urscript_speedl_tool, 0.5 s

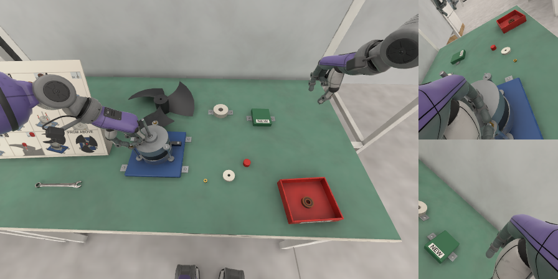R 304 336 395, 0 100 0, -15 0 99, 22, tips 15 21 124, 15 73 126, 7 43 74, -10 40 66. L -231 448 292, -4 100 -6, -97 -6 -25, 0, tips 18 -35 106, 20 -55 108, 6 -45 63, -10 -43 55. Base. Head 4 55. Camera 538, 0 82 57, 100 0 0

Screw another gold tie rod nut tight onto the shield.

speedl(in_tool([0.000, 0.000, 0.000, 0.00, 0.00, 0.00]), a=5) # right
rq_move(195) # right
set_thumb([0.000, 0.000, 0.000]) # right
set_index([0.000, 0.000, 0.000]) # right
set_middle([0.000, 0.000, 0.000]) # right
set_ring([0.000, 0.000, 0.000]) # right
speedl(in_tool([0.006, -0.004, 0.000, -0.08, -0.10, 1.73]), a=5) # left
rq_move(254) # left
set_thumb([0.000, 0.000, 0.000]) # left
set_index([0.000, 0.000, 0.000]) # left
set_middle([0.000, 0.000, 0.000]) # left
set_ring([0.000, 0.000, 0.000]) # left
set_base([0.000, 0.000, 0.000])
set_head([0.00, 0.00])
